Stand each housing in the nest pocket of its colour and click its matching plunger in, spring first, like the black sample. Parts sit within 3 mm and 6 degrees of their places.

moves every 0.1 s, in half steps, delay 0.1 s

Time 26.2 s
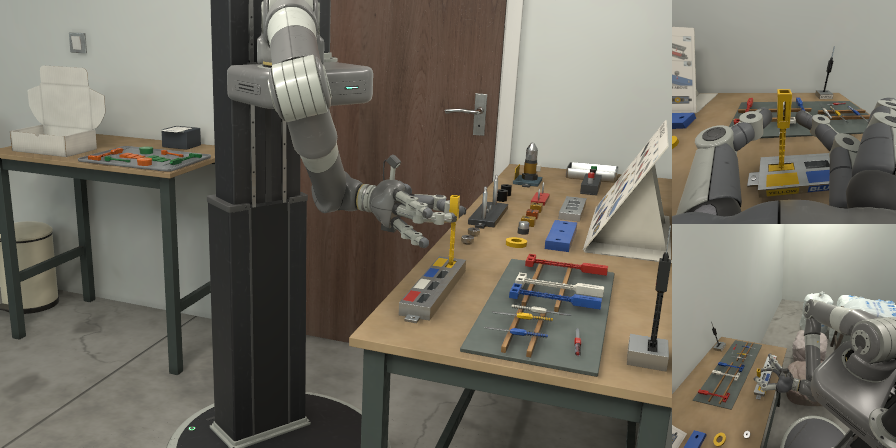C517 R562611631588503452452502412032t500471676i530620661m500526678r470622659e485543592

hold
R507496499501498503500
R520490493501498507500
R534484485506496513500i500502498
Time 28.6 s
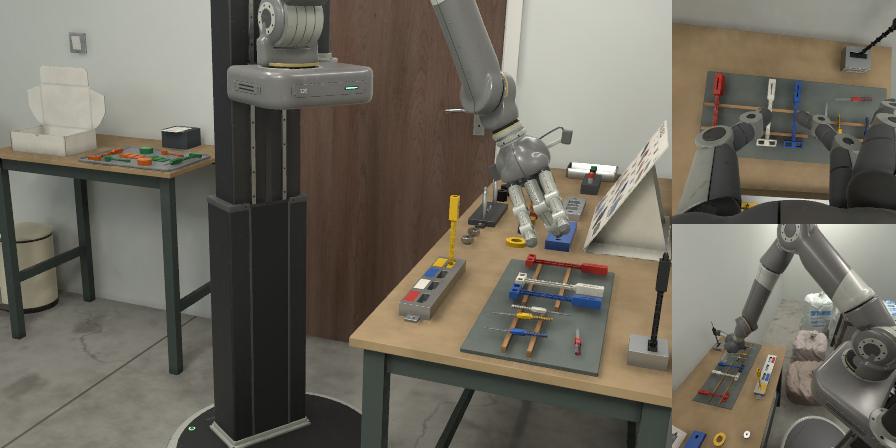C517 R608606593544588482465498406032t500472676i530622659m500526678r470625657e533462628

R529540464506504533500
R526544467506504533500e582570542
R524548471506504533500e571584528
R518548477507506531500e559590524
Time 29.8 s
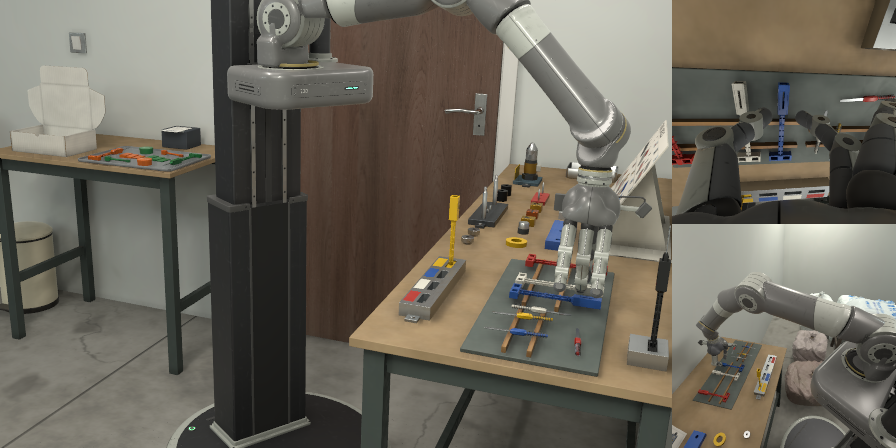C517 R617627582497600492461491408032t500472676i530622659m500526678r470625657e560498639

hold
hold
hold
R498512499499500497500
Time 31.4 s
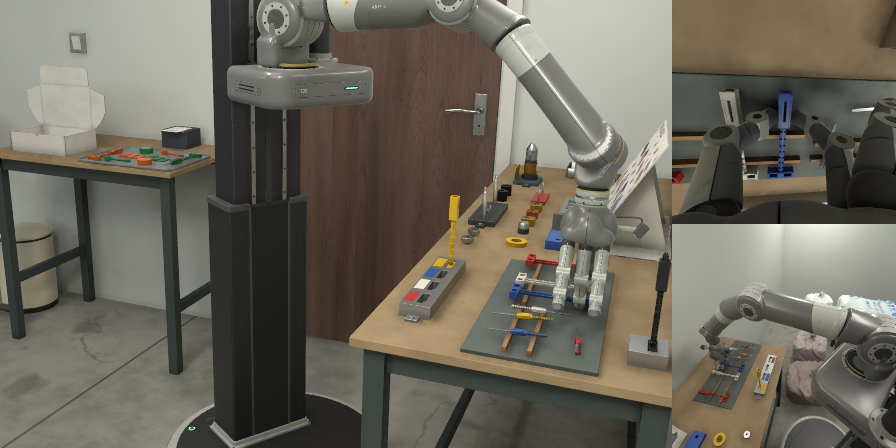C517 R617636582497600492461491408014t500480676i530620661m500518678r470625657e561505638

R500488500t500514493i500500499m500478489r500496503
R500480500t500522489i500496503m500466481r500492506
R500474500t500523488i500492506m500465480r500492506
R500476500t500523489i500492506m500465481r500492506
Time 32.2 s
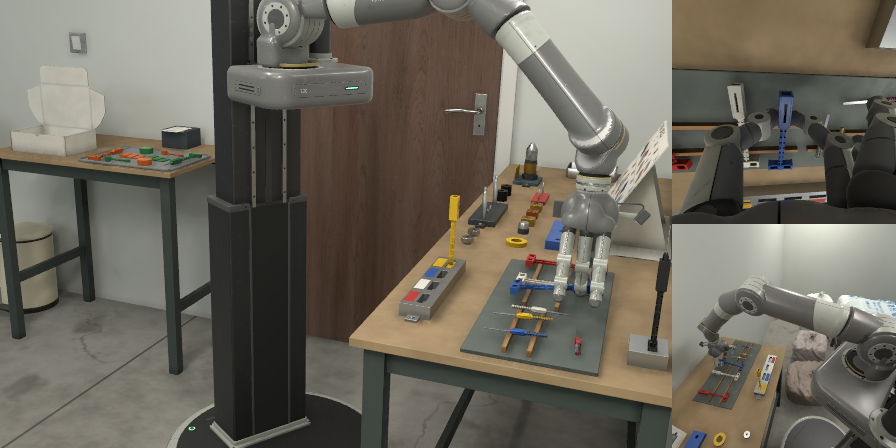C517 R617630582498600492461491408010t500483675i530610668m500516677r470611668e560500638

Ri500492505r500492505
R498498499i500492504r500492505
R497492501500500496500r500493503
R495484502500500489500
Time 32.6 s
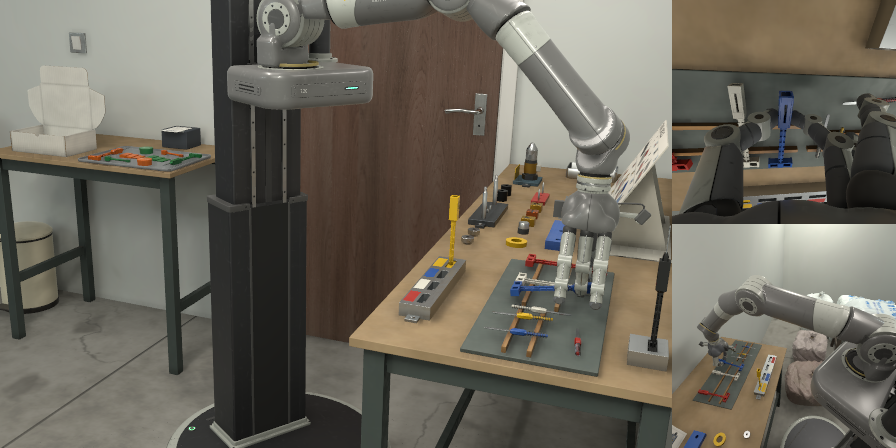C517 R617630582498600492461491408010t500483675i530599675m500516677r470600674e560499638

R488474502498500484500i500496501r500497501
R483468504498500478500r500498501
R472464510498498473500
R463462513497498469500
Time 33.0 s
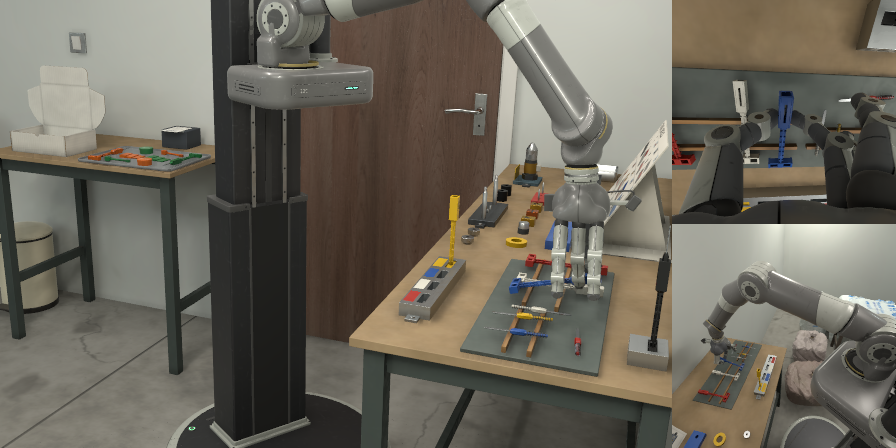C517 R615625582509599490461495408010t500483675i530595676m500516677r470596676e556488636

R456462519497500469500
R451466521497500469500
R451472521497500471500
R451476519495500474500
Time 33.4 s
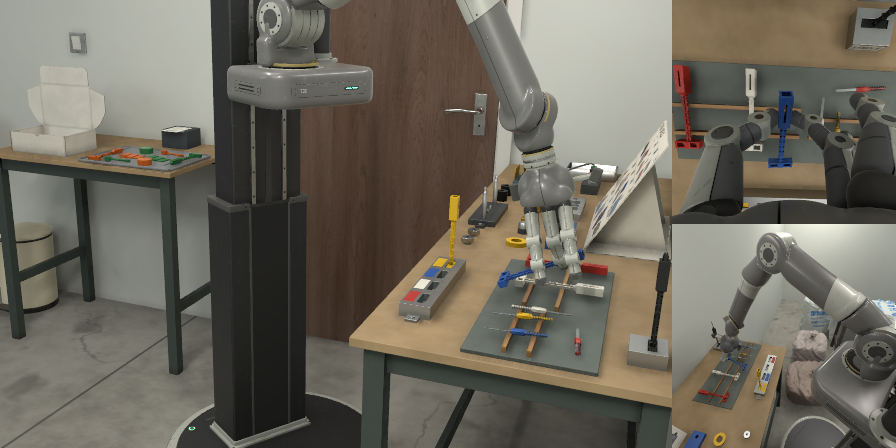C517 R605616587535593487461502408010t500483675i530594676m500516677r470595676e533468622

R451478521497500475500
R447480524495500474500e386498429
R443480525494502472500e393504440
R436480531495502470500e390514446
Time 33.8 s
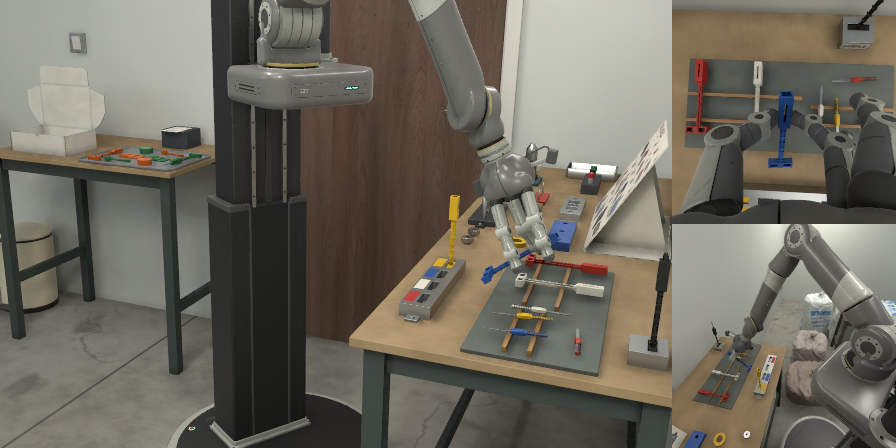C517 R594611592551584482461504408010t500483675i530594676m500516677r470595676e510465609

R428482536493502469500e380526446
R420484539492502467500e371546444
R416486544491504464500e369566446
R418488545489506463500e371586451
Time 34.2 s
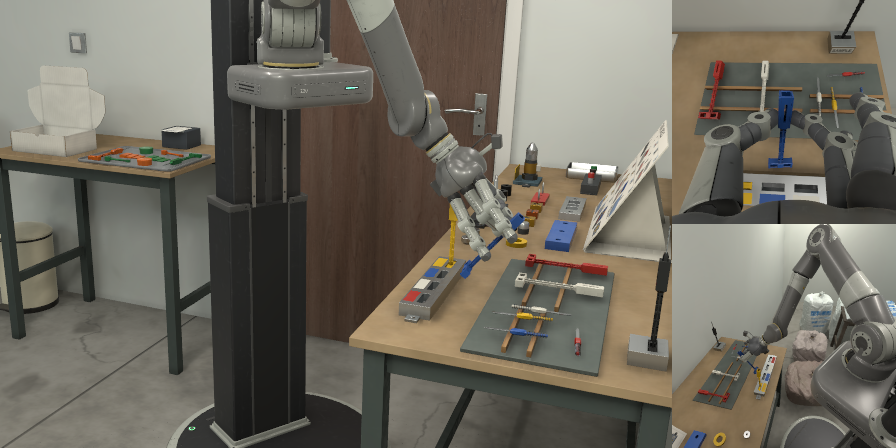C517 R578606600569568476461507408010t500483675i530594676m500516677r470595676e484473598

R421492546486508464500e374604459
R434498541487508467500e381618470
R451502532490508472500e397614483
R468506522491508479500
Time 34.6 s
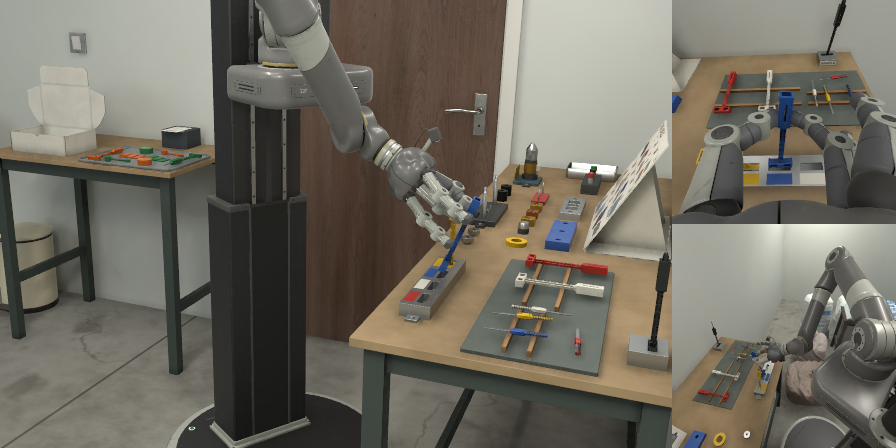C517 R564603608581549467458508410010t500483675i530594676m500516677r470595676e464489592

R481508514491506484500
R491508507494504489500
R497506503496504494500
hold
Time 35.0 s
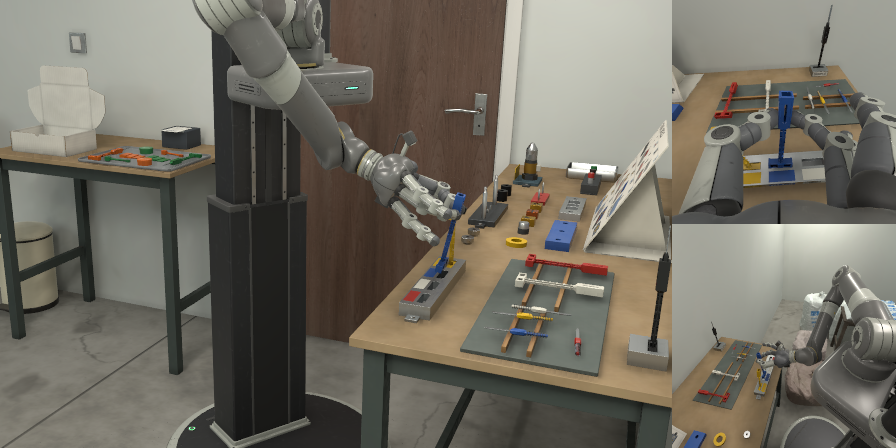C517 R559603611584535459454508412010t500483675i530594676m500516677r470595676e452507591

R501504503501502498500
R500502500
hold
hold
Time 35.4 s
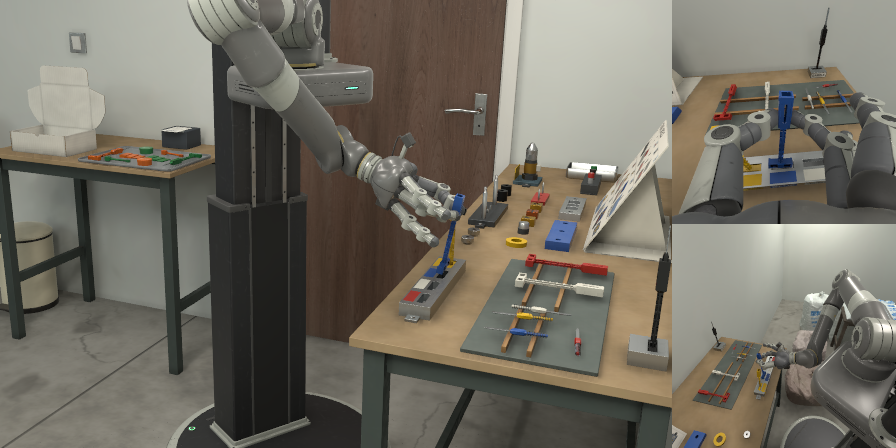C517 R559603611584534458453508412010t500483675i530594676m500516677r470595676e452509591

hold
R502504501497500501500
R503508499
R501510498
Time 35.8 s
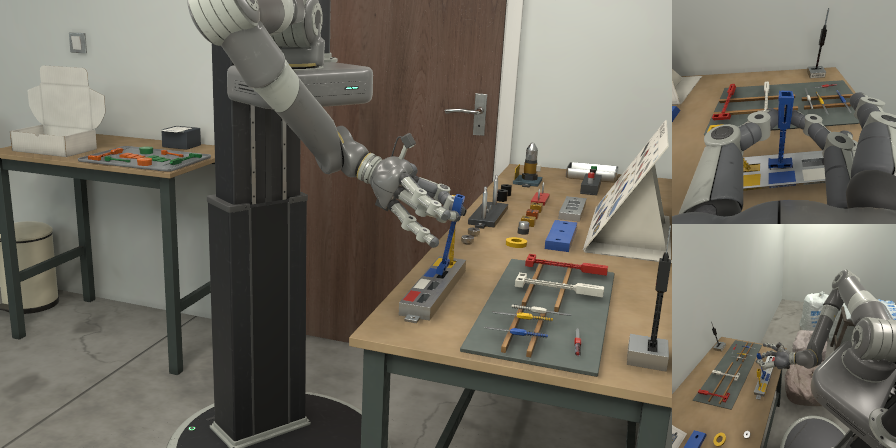C517 R559604611584534458453507412010t500483675i530594676m500516677r470595676e452510591

R500510500
R503506499
R505502498
R504500495
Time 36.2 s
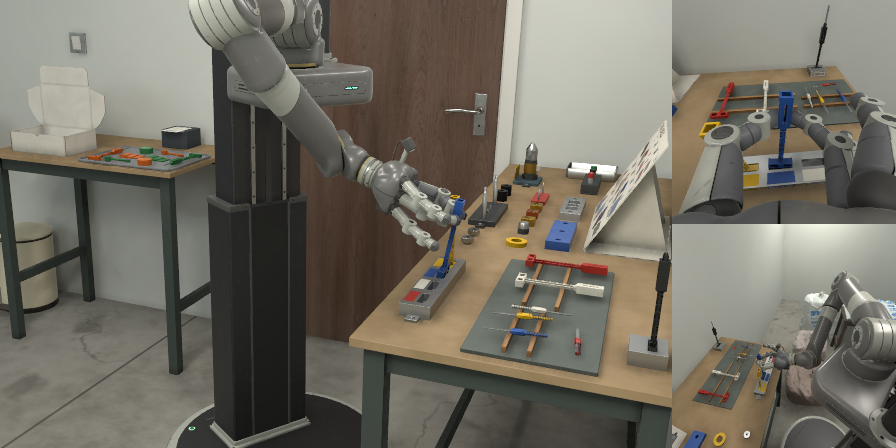C517 R560606610584534458453507412010t500483675i530594676m500516677r470595676e453511591

R500500496498498499500
R491502505490498494500
R482506519482498486500
R477508525479498483500
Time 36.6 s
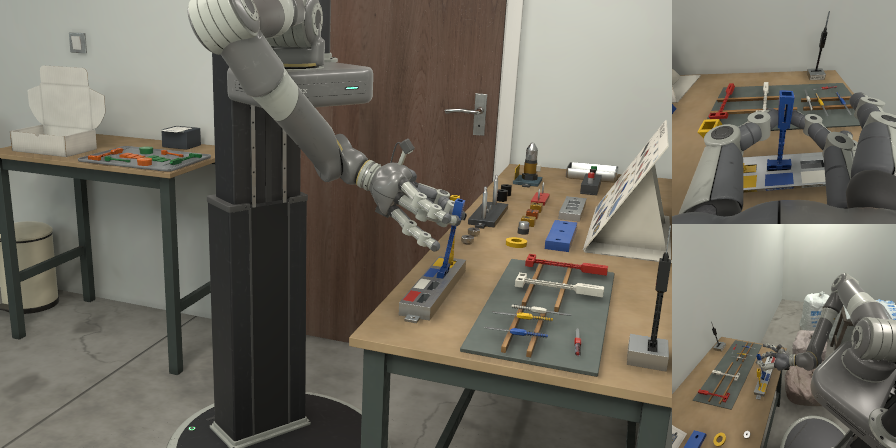C517 R559606611585529457454504411010t500483675i530594676m500516677r470595676e452513591

R479510526479500483500
R486514518487500489500
R494516509
R499514502
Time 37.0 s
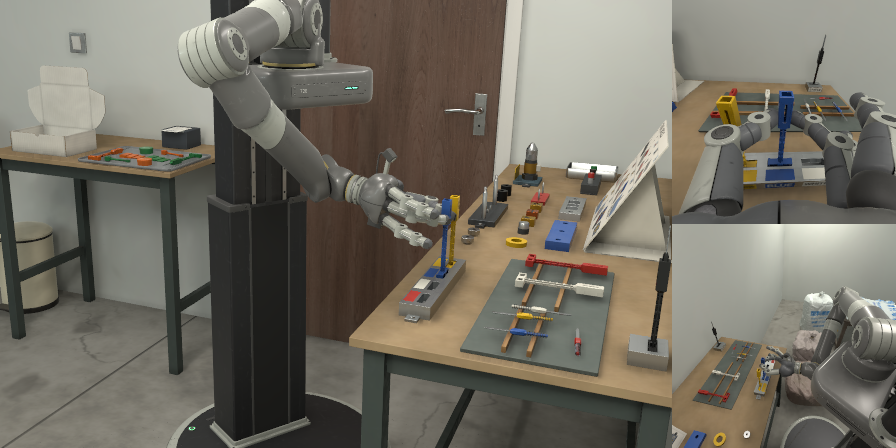C517 R555609615588516455454498411010t500483675i530594676m500516677r470595676e447529594

R502510501
R500506500
hold
R500502500
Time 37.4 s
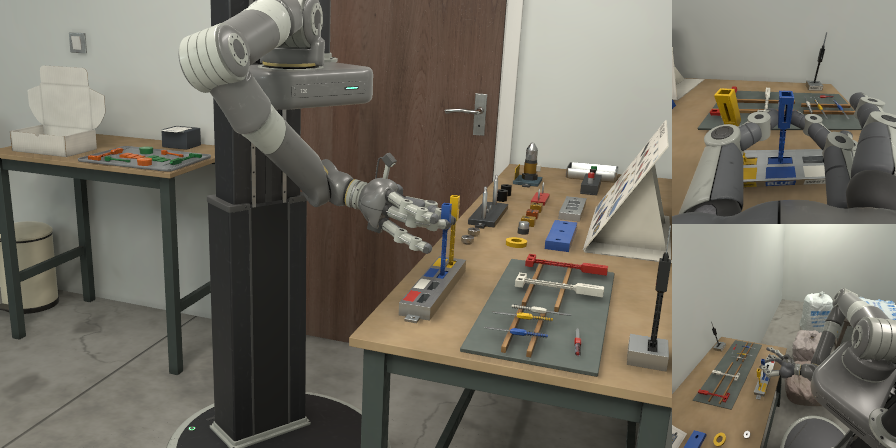C517 R555610616588516455455498411010t500483675i530594676m500516677r470595676e447531594

Re507500499
hold
hold
Rt500517493m500472486
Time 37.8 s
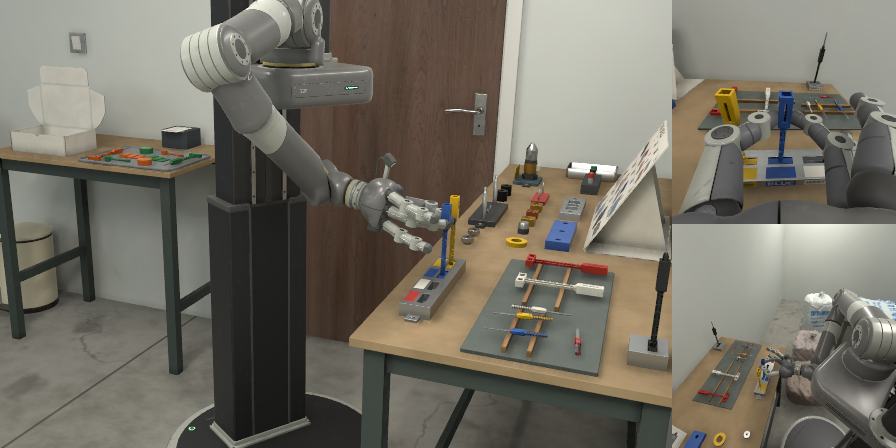C517 R555610616588516455455498411010t500483675i530594676m500516677r470595676e448531594

Rt500506498m500490496
Rt500499500m500501500
Rt500498500m500502500
Rt500497500m500502500
Rt500496500m500503500
Rt500491500i500514493m500508500r500515492
Rt500493500i500517491m500507500r500520489
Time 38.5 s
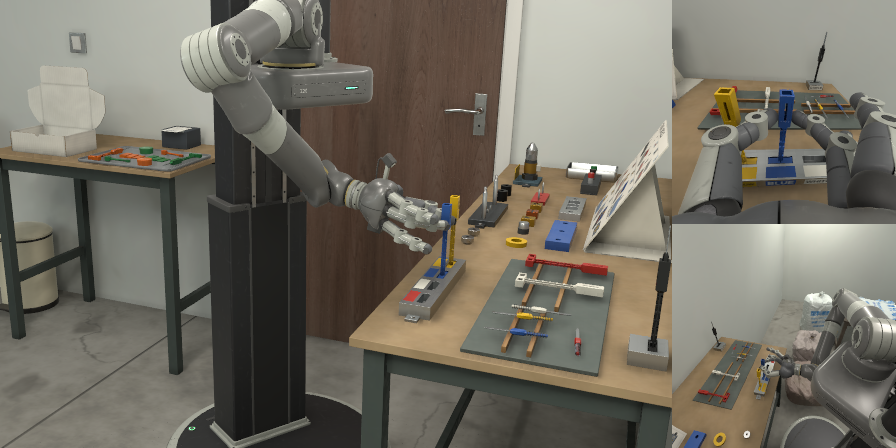C517 R555610616588516455454498411021t500477675i530597675m500521678r470597675e448531594

Ri500521488r500520488
Ri500515490r500515489
Ri500512491r500511491
Ri500509493
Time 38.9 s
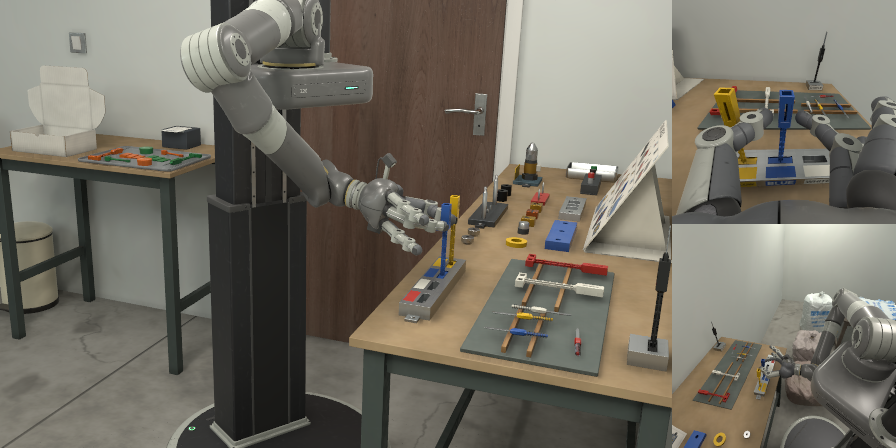C517 R555610616588516455454498411031t500472675i530618662m500526678r470620661e448531594

Rr500505496
hold
hold
R500496500
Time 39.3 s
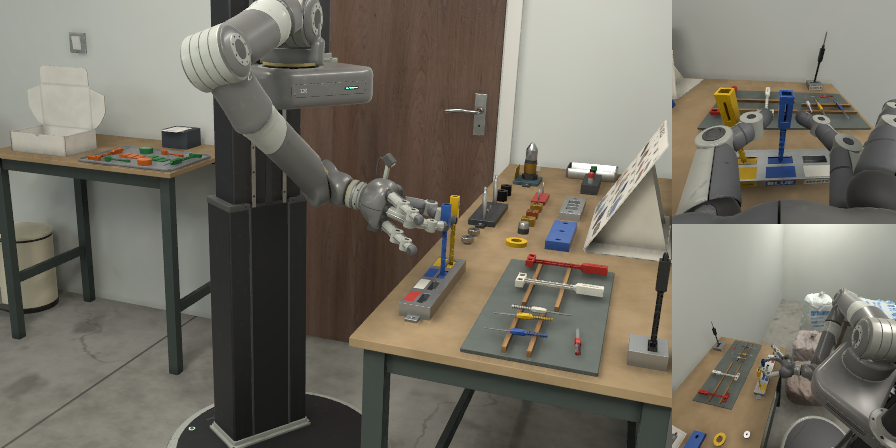C517 R555610616588516455454498411031t500472675i530624657m500526678r470625657e448531594

R498484499501496503500
R498468499503492503500
R505454498508488507500
R514446493509486514500
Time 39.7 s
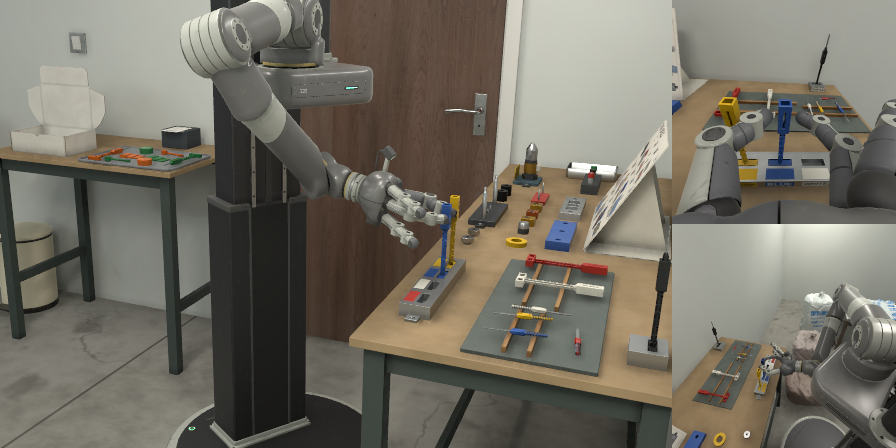C517 R555604615590520460459499409031t500472675i530624657m500526678r470625657e449518592

R529452486511486522500e539362498
R543464483512486524500
R558476480512486529500
R567486477512488530500
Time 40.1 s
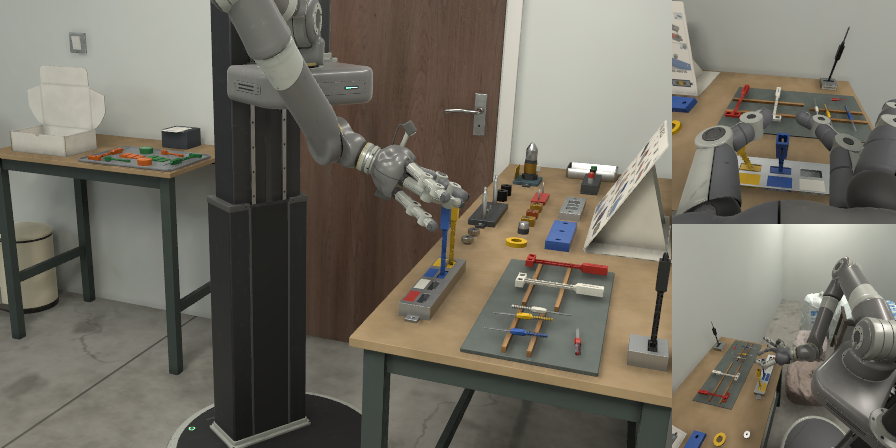C517 R564596612588539472469501405031t500472675i530624657m500526678r470625657e461488593

R572496475511492532500
R575504474510496534500
R574510476509498536500
R576514477509498536500
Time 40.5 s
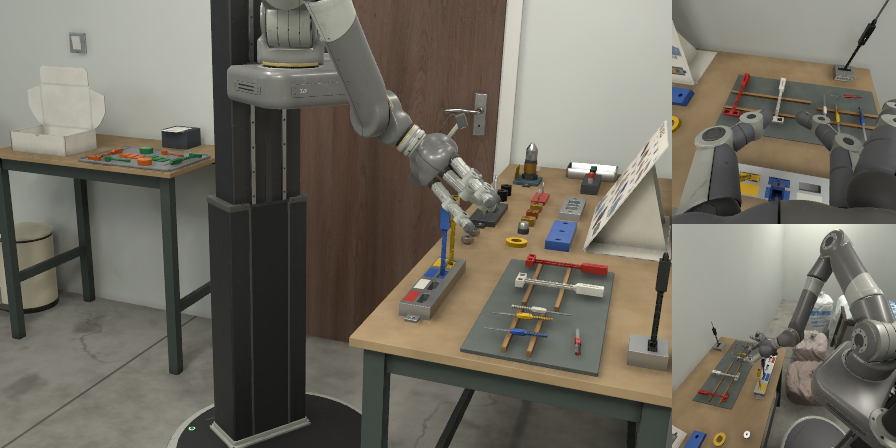C517 R580598606576562480473502404031t500472675i530624657m500526678r470625657e485468601

R575516478509500536500
R571518479509500536500
R565520483508502533500
R560522485507504531500
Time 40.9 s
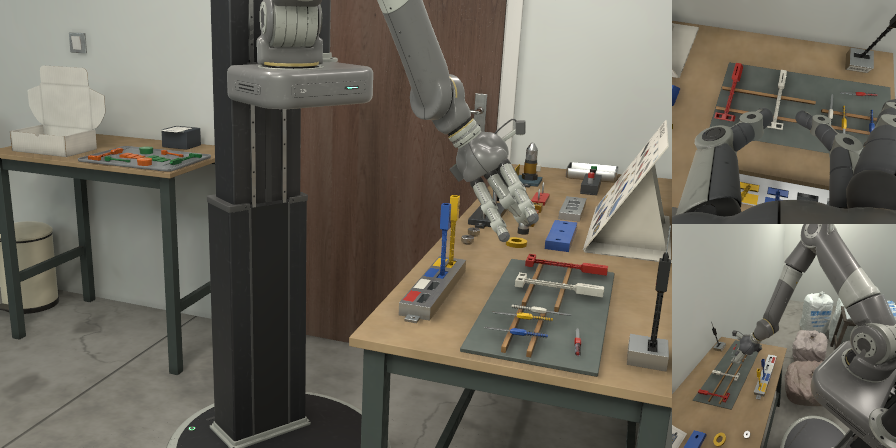C517 R596603602558580486473503404031t500472675i530624657m500526678r470625657e509460612

R555524485505504530500
R553526487504504527500
R549526490504504527500
R549532490505504530500
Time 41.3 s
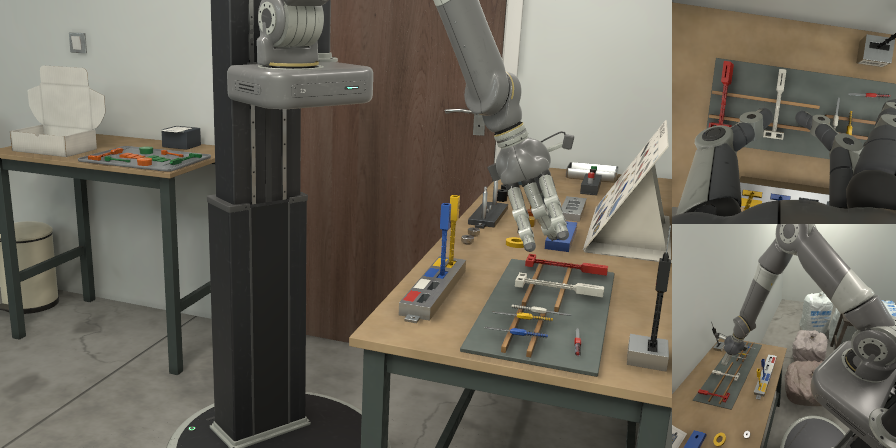C517 R607609599540591489470502405031t500472675i530624657m500526678r470625657e532461627

R552536488504506532500e603550571
R549542491504506534500
R544546492502506533500
R536544495502508529500
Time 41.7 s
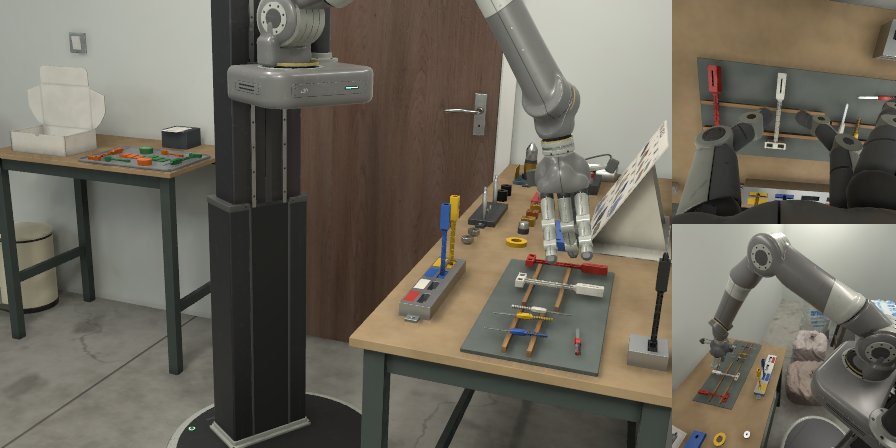C517 R618618597516598492466498406031t500472675i530624657m500526678r470625657e552476640

R527540498501508524500
R518534498499506519500
R513528501499504514500
R508520501500502511500
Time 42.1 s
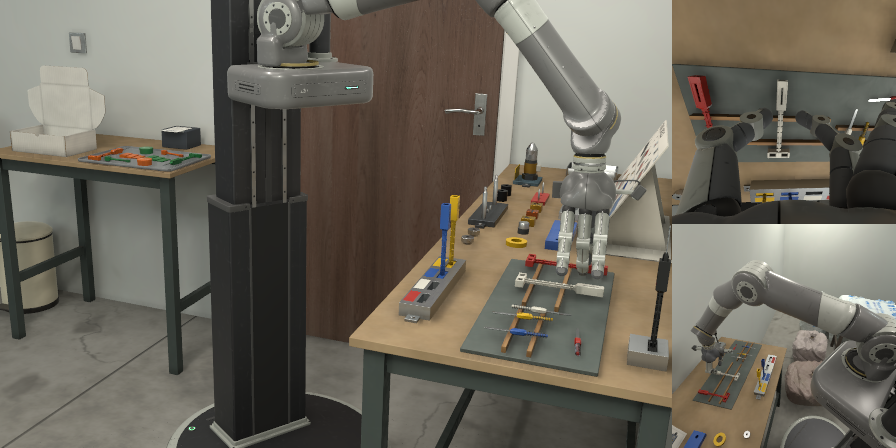C517 R623625597501600492462493408031t500472675i530624657m500526678r470625657e561491645

R504514501500502506500
R501508498499500504500
R500504500499500502500
hold
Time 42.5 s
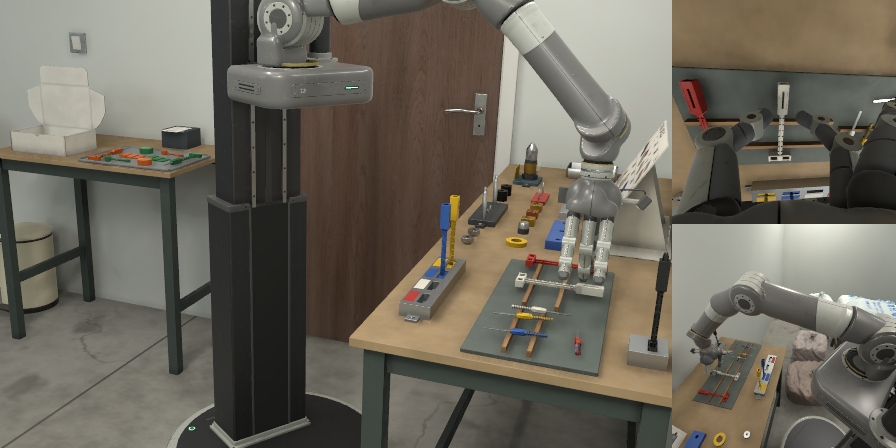C517 R623627597497600492461491408031t500472675i530624657m500526678r470625657e563495646

hold
hold
R500512500
R500524500t500499500
R500530500t500503499i500499500m500493498r500499501
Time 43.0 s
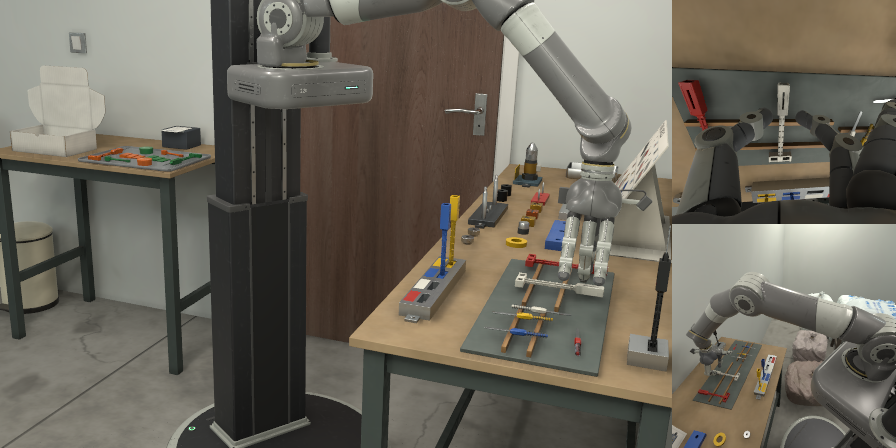C517 R623629597497600492461491408031t500472675i530624657m500526678r470625657e563498646

R500530500t500501500i500500499m500498500r500499500
R498524499t500505499i500498501m500491498r500498501
R498516499t500501501i500502499m500499501r500501499
R500510500t500503501m500497501
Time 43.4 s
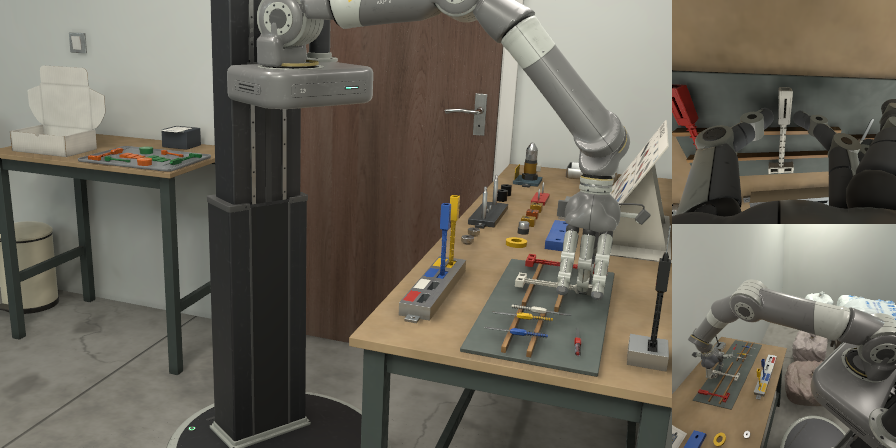C517 R623635597497600492461491408023t500475675i530623658m500521677r470620661e564502645

R500508500t500503501m500498501
Rt500504500m500496500
Rt500505500m500495500
Rt500505500m500495500
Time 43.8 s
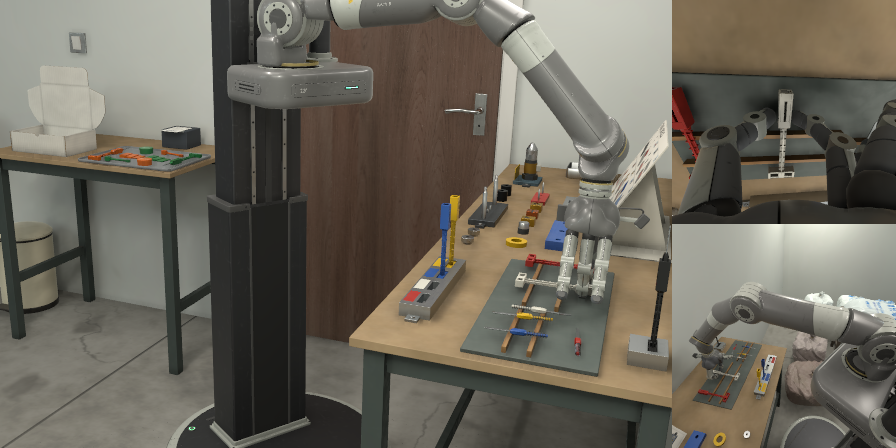C517 R623636597497600492461491408017t500478676i530625657m500518678r470623659e564503645

R500498500t500505500m500495500
R500492500t500507497i500498502m500488495r500500499
R500486500t500516493i500495505m500474487r500497503
R500480500t500523488i500492507m500464479r500493505
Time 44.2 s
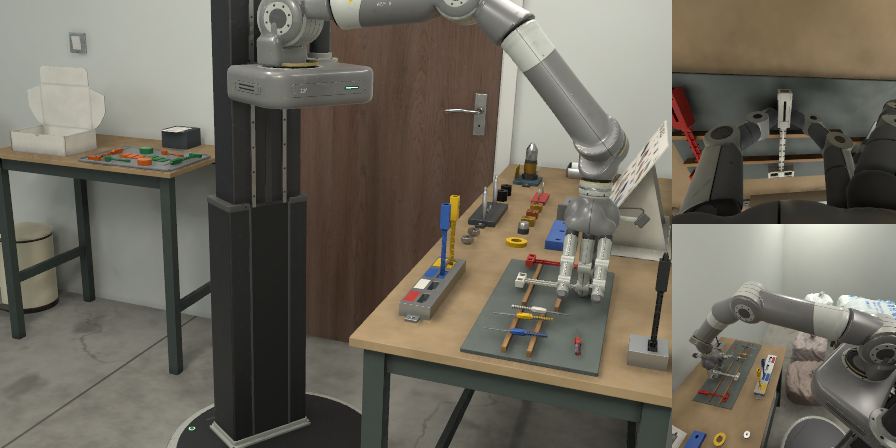C517 R623635597497600492461491408012t500480676i530624658m500516678r470621660e564501645

R497476501i500492507m500466481r500493506
R500476500t500523489i500492506m500465481r500492506
R500482500i500491506r500492505
R500490500i500493505r500492505
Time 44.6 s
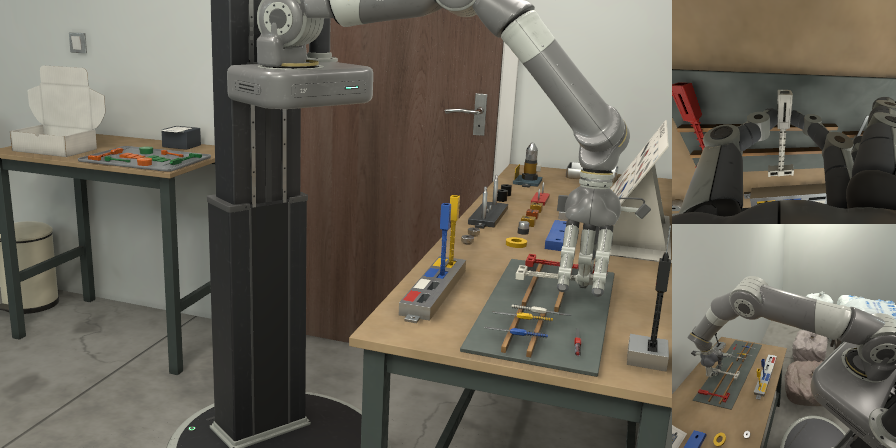C517 R623630597497600492461491408010t500482675i530614666m500515677r470613667e563497646

Ri500492505r500493504
Ri500492505r500492505
hold
R498500499i500495503r500494503
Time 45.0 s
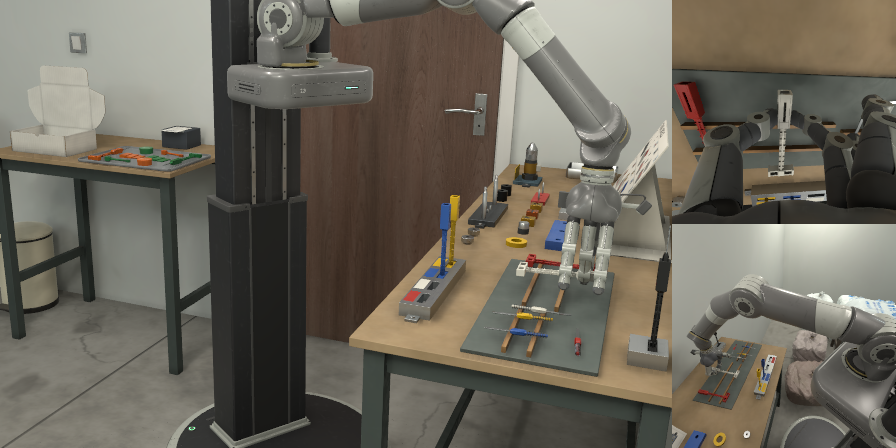C517 R623630597497600492461491408010t500482675i530604672m500515677r470603673e563497646

R496492499500500496500
R492482499500500489500
R486472497500500483500r500498501
R478466496500500478500
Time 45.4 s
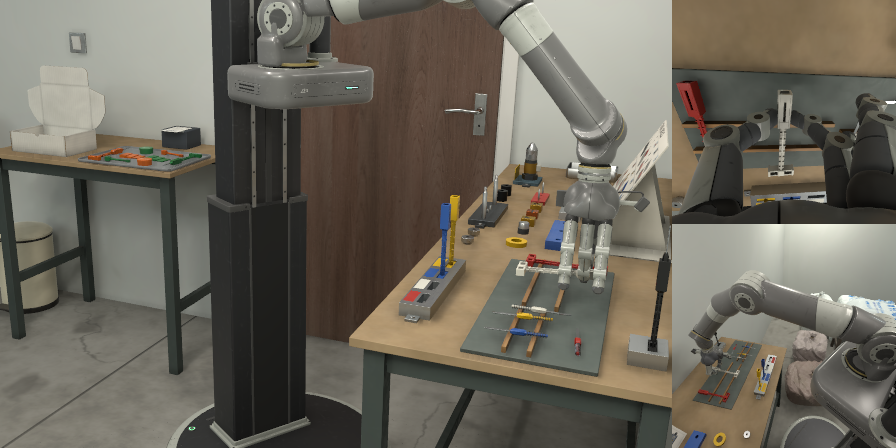C517 R622627597502600492461493408010t500482675i530601674m500515677r470598675e560489644

R467460496500500474500r500497501
R457458496498502471500
R447458494497502469500
R440462493496500468500
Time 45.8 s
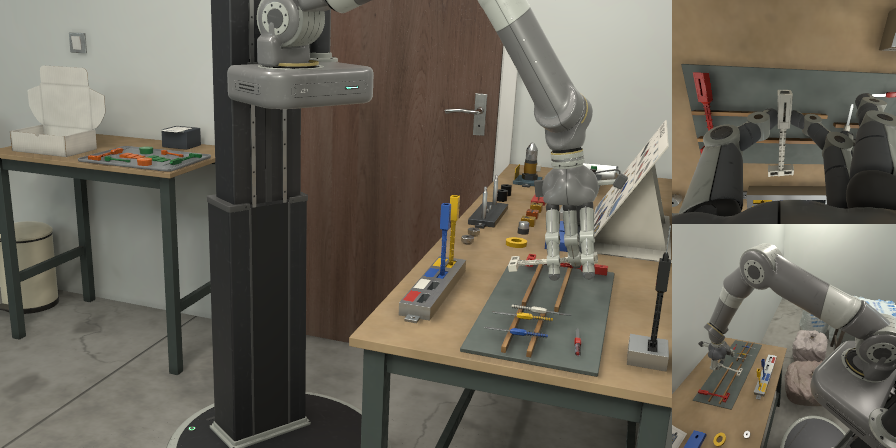C517 R615619596522597490460500408010t500482675i530601674m500515677r470595676e547471635

R438468493496500473500
R440474493495502474500
R439478495495502474500
R435478496495502474500e391490428
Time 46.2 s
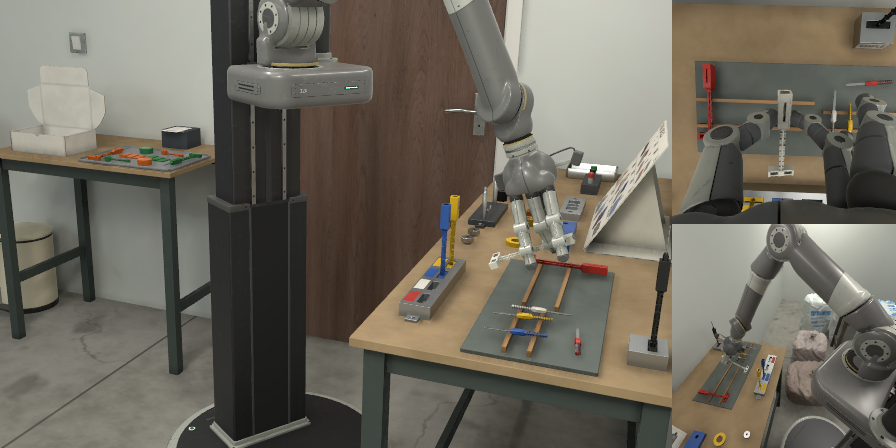C517 R602612595542590485460504409010t500482675i530601674m500515677r470595676e525463620

R431478494494502472500e395496439
R423480497493504469500e396504443
R416482499492504467500e387516442
R410484499490504466500
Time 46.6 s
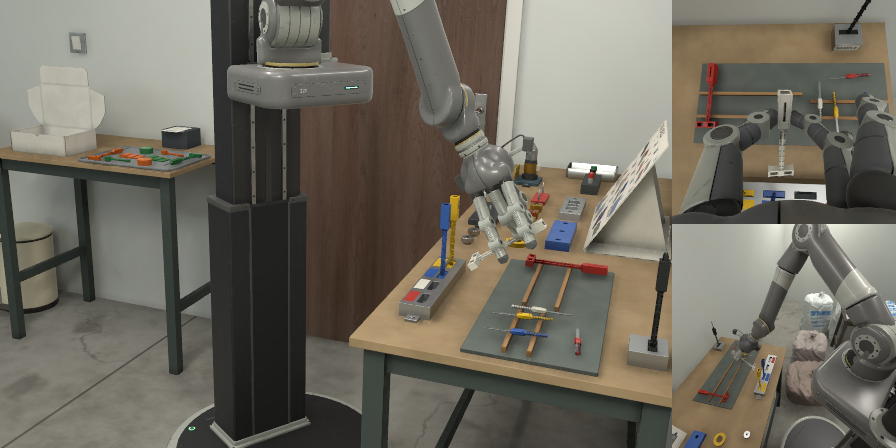C517 R586606594560577479459507409010t500482675i530601674m500515677r470595676e502463608

R408488500488504465500
R411492501488506465500
R418494502488508465500
R424500502485508466500
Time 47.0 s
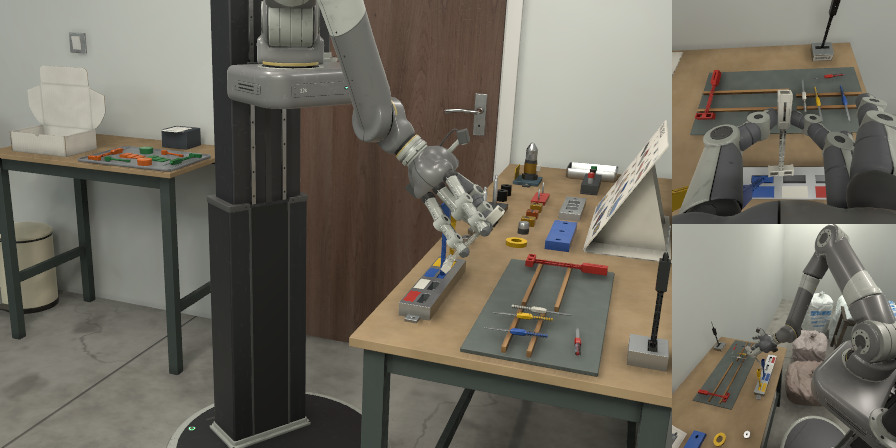C517 R569603594574560471457509410010t500482675i530601674m500515677r470595676e482470599

R431504505485508468500
R448508505486508471500
R465512506488506476500
R480516503490506481500
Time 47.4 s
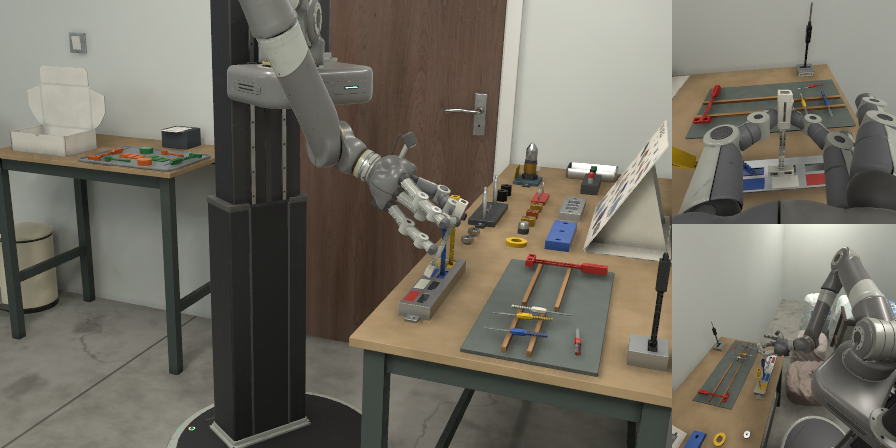C517 R554601594584535459453509412010t500482675i530601674m500515677r470595676e455493593

R488514502493504486500e476562495
R495510502495504491500
R499508502496502494500
hold
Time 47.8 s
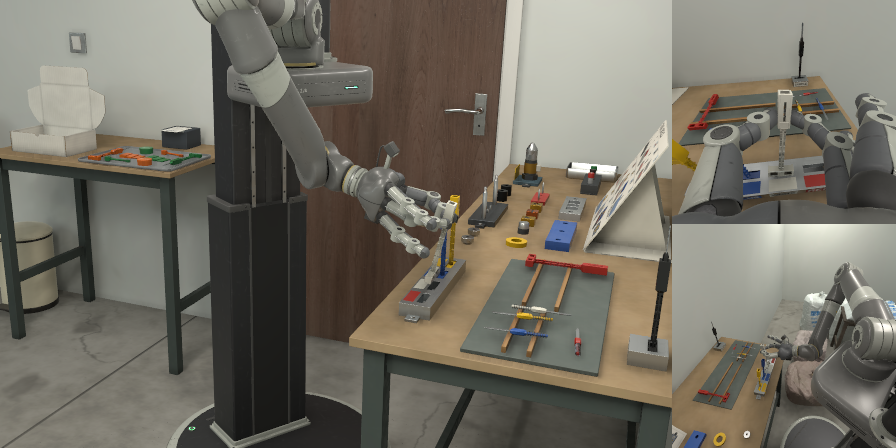C517 R552603595586525455451509413010t500482675i530601674m500515677r470595676e451504592

R500502500499502497500
hold
R500500500500500500500
hold
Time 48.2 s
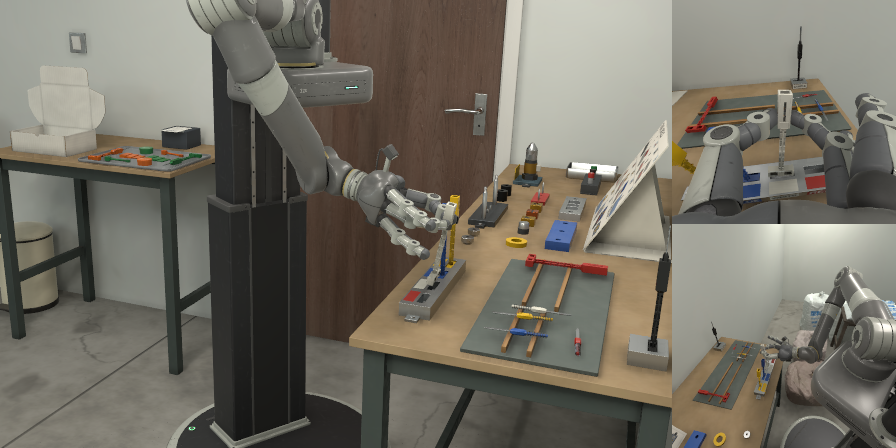C517 R552604595586523454451509413010t500482675i530601674m500515677r470595676e451505592

hold
R500506500
R501510498
R501510498
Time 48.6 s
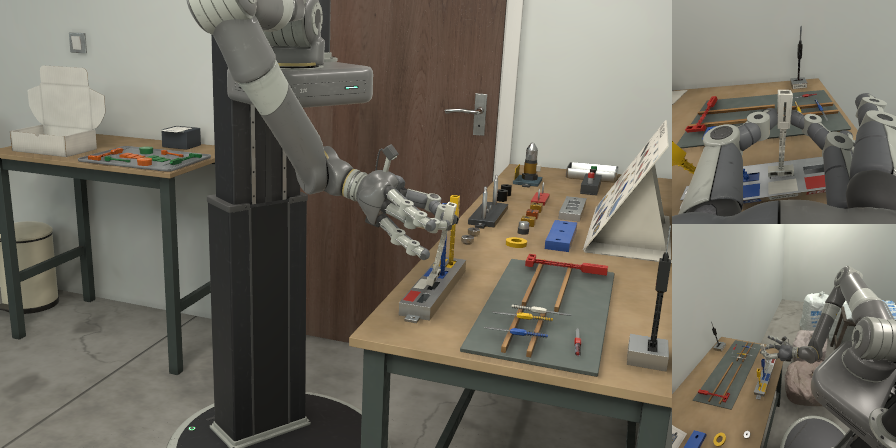C517 R552605594586523454451509413010t500482675i530601674m500515677r470595676e451506592

R502508501
R504504500
R505502498
R502502494
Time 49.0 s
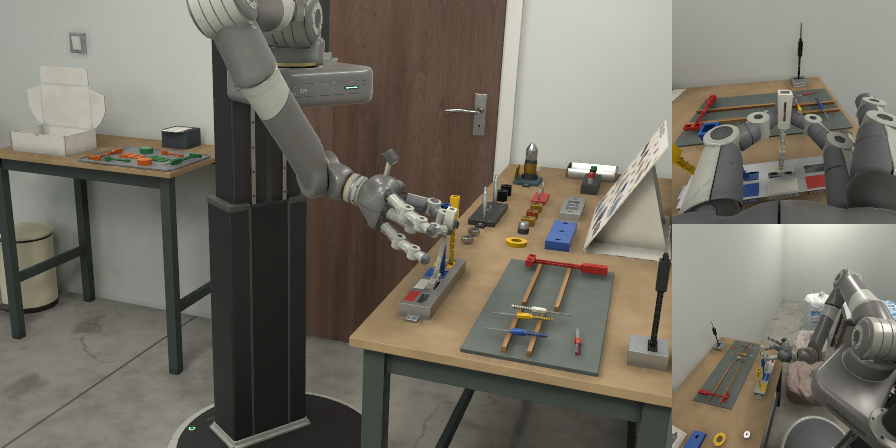C517 R553606594586523454451509413010t500482675i530601674m500515677r470595676e451507592

R500502496498500499500
R491502505490498492500
R482504519483498484500
R477508525479498483500
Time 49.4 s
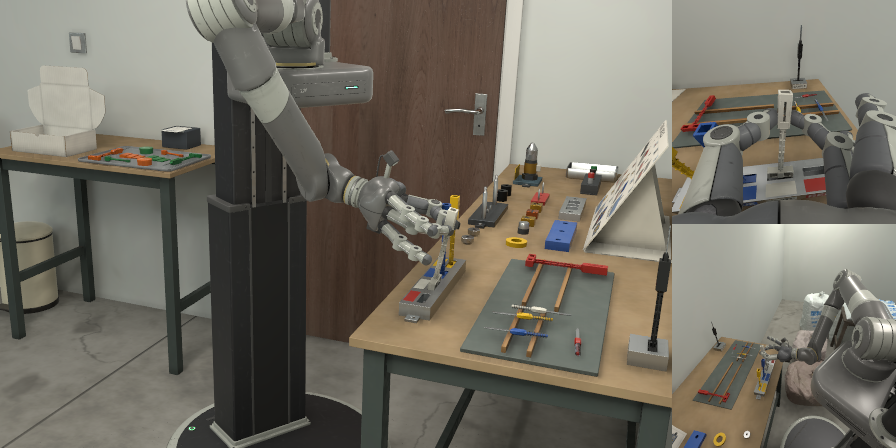C517 R552606595587518454452507412010t500482675i530601674m500515677r470595676e448514592

R479512526479500483500
R486514518487500489500
R494514509
R499514502
